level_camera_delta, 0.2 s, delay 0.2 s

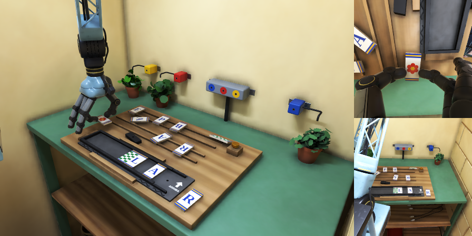R -290 452 895, -1 100 -1, -71 -1 -71, 27, tips 0 -27 158, 30 105 171, 0 23 161, -30 105 171. Camera 1330, 0 45 89, 100 -1 0

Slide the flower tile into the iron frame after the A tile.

R576492415498545503485t500503498i500502500m500494497r500501499
